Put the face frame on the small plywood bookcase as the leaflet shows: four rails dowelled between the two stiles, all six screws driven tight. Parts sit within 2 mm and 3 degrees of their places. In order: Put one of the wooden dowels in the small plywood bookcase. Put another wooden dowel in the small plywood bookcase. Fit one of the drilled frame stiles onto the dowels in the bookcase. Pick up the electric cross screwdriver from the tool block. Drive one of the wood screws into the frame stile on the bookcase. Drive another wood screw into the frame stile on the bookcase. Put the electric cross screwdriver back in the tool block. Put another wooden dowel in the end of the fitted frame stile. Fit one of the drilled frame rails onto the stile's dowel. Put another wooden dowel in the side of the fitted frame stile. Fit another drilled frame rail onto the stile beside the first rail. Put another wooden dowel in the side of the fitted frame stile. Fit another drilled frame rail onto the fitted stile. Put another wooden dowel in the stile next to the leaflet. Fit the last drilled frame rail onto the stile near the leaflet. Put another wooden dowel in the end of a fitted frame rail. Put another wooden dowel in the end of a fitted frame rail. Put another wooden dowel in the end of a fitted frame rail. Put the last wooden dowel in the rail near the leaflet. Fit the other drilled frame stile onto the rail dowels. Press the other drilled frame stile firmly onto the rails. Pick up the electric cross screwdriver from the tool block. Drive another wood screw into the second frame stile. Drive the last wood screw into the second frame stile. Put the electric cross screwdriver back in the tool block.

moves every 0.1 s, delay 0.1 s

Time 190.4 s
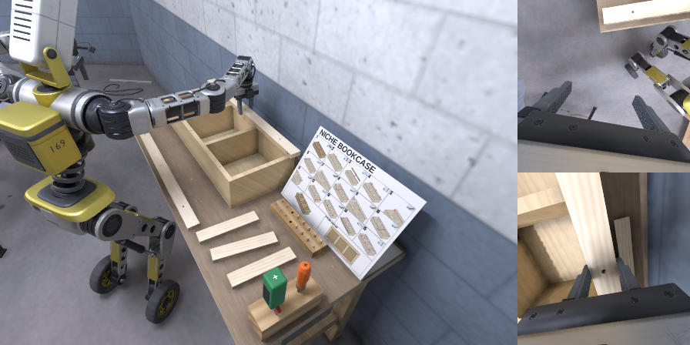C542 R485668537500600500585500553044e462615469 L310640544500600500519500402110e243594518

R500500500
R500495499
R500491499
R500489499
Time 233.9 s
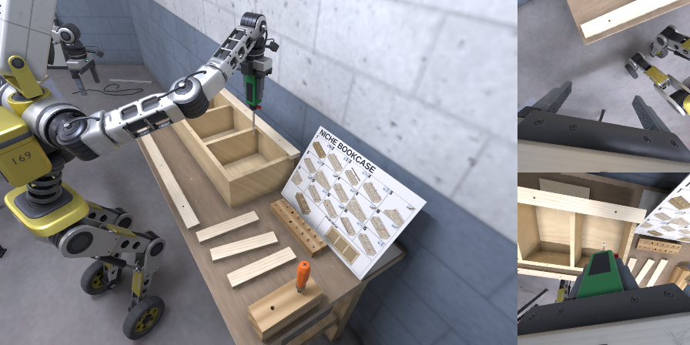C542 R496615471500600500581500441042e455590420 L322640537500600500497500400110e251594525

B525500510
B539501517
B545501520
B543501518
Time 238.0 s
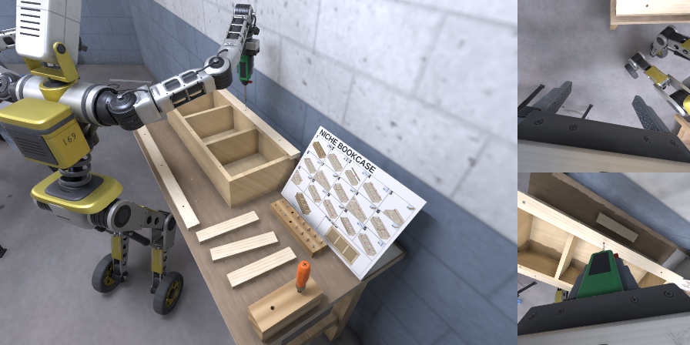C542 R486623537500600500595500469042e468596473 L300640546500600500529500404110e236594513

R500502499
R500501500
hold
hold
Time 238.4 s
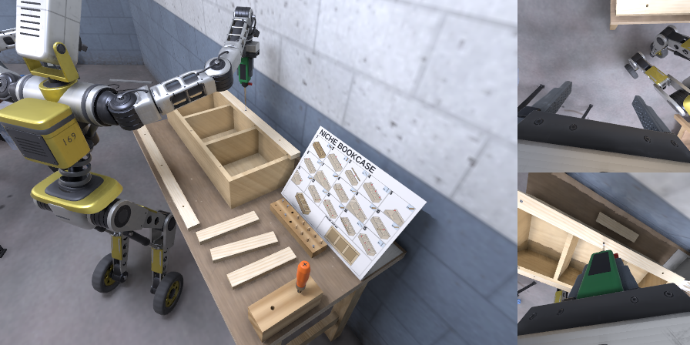C542 R486624537500600500595500469042e468596472 L300640546500600500529500404110e236594513

hold
R500500500
R500503500
R500505500
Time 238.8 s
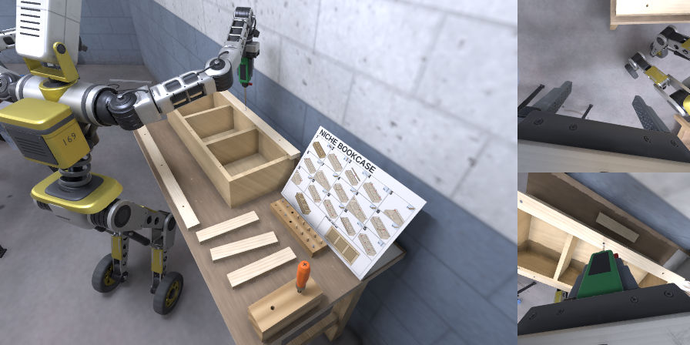C542 R486625537500600500595500469042e468596472 L300640546500600500529500404110e237594513

R499506499
R499506499
R500505500
R500505500
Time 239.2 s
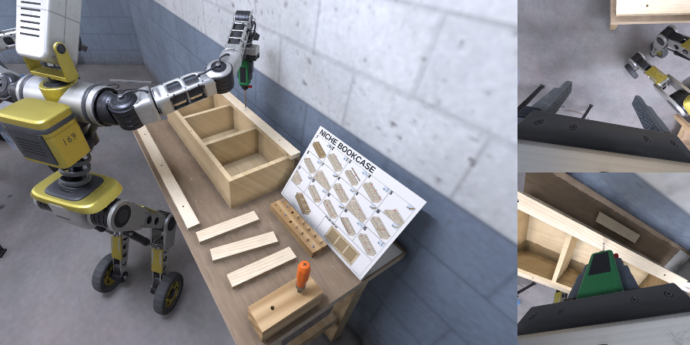C542 R486628537500600500595500469042e469598471 L300640546500600500529500404110e237594513

R500506500
R500508500
R501511500
R501514500
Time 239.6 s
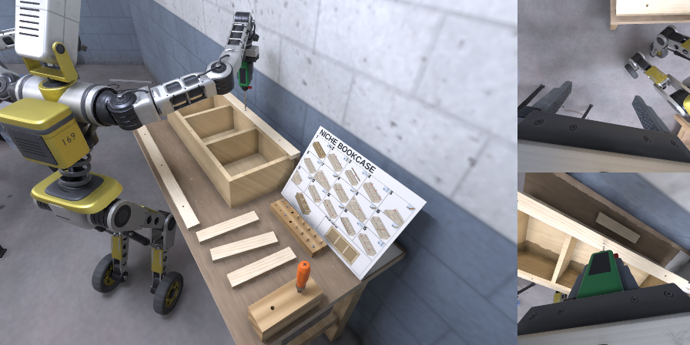C542 R485628537500600501595500470042e469599471 L300640546500600500529500404110e237594513

R501516500
R502517501
R502518501
R502519501
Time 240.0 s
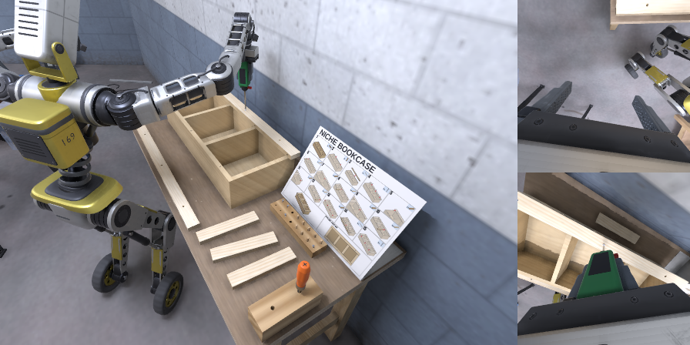C542 R485629537501600501595499470042e470599471 L300640546501600500529500404110e236594513

hold
hold
R502519501
hold
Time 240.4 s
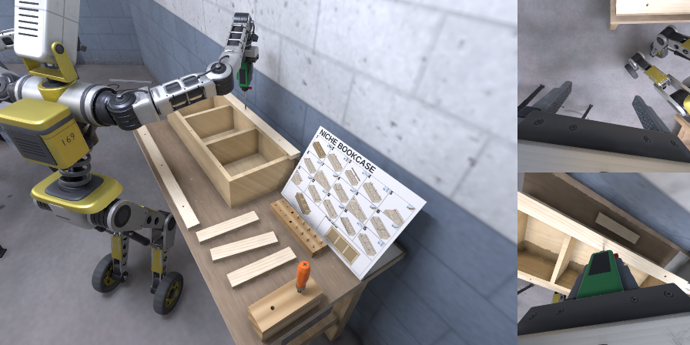C542 R485629537501600501595499470042e470599471 L300640546501600500529500404110e236594513

hold
hold
R502519501
hold
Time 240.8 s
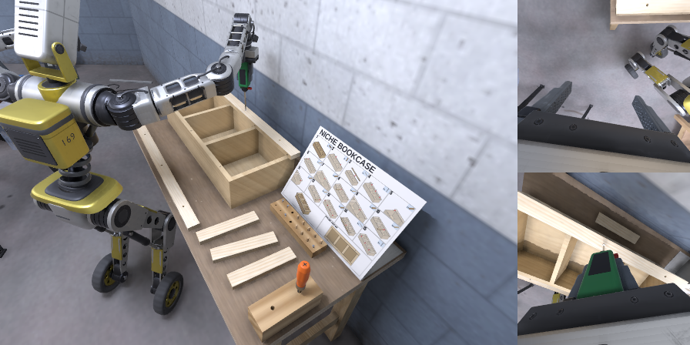C542 R485629537501600501595499470042e470599471 L300640546501600500529500404110e236594513

hold
hold
R502518501
R501518501
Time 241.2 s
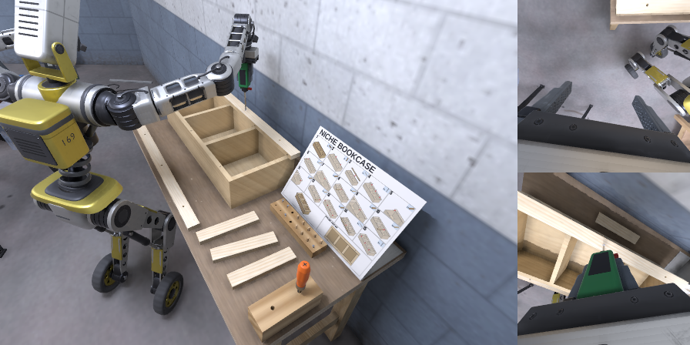C542 R485630537501600501595499470042e470600471 L300640546501600500529500404110e236594513

R501519501
hold
R502519501
hold
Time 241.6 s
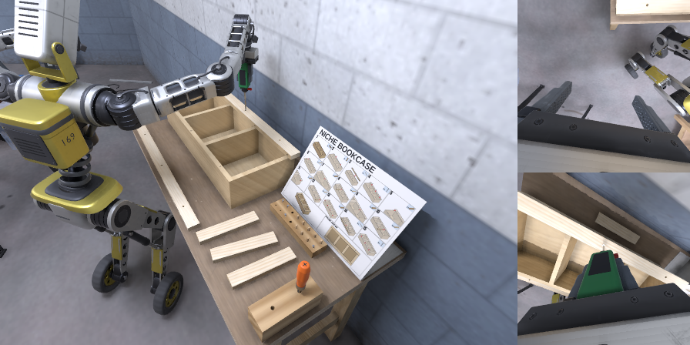C542 R485630537501600501595499470042e470600470 L300640546501600500529500404110e236594513

R502519501
hold
R502519501
R502519501
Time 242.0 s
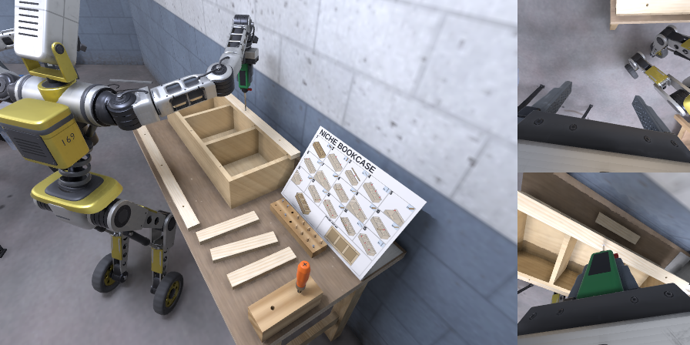C542 R485631537501600501596499470042e470600470 L300640546501600500529500404110e236594513

hold
R501519501
R501520501
hold
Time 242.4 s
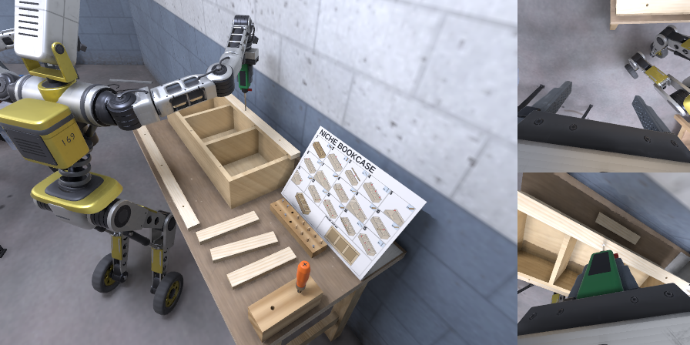C542 R485631537501600501596499471042e470600470 L300640546501600500529500404110e237594513

R502520501
hold
hold
hold
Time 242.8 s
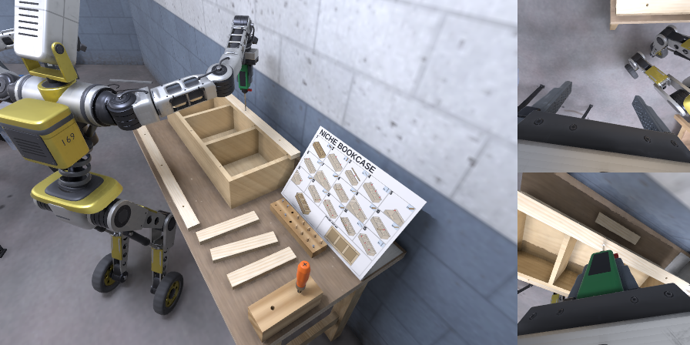C542 R485631537501600501596499471042e470600470 L300640546501600500529500404110e236594513

R502520501
hold
hold
hold
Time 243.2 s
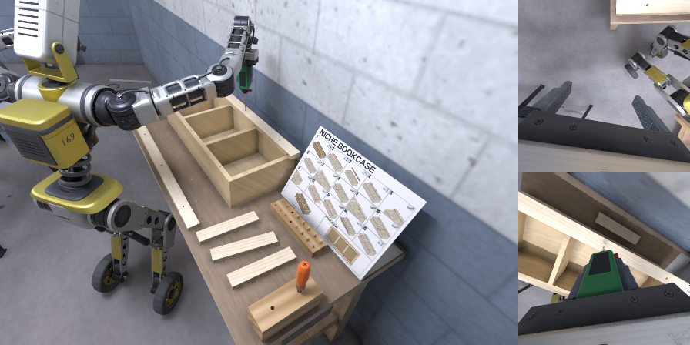C542 R485632537501600501596499471042e470601470 L300640546501600500529500404110e236594513

R502520501
hold
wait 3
R502516501
R502512501
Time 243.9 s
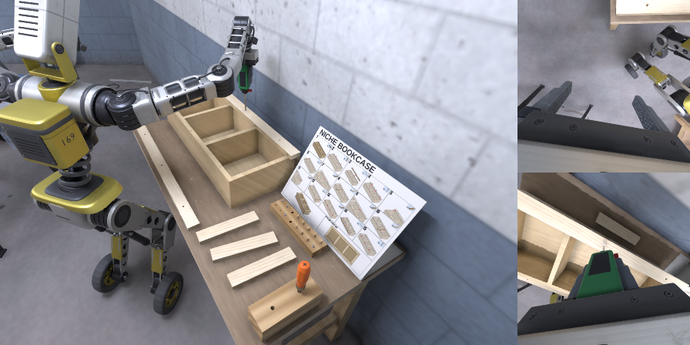C542 R485632537501600501596499472042e470601470 L300640546501600500529500404110e236594513

R502503501
R502494500
R504486497
R507482493
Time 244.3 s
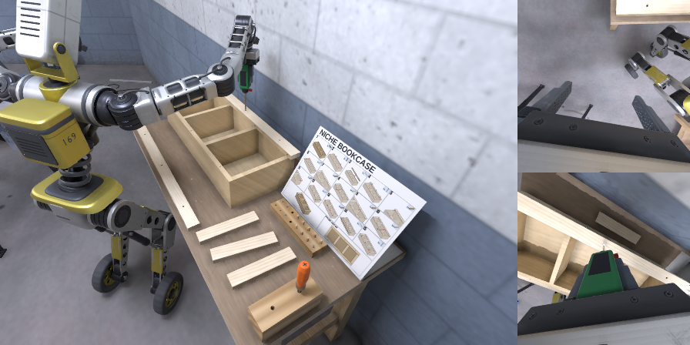C542 R486630537499600500595501469042e469599471 L300640546500600500529500404110e237594513

R513486487500500499500
R518494483
R517499484
R512501488
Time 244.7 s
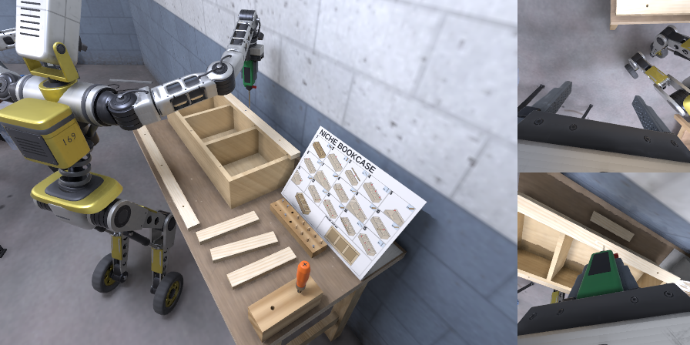C542 R491626532500600500595500469042e470598468 L300640546500600500529500404110e237594513

R506501494
hold
R500499500
hold
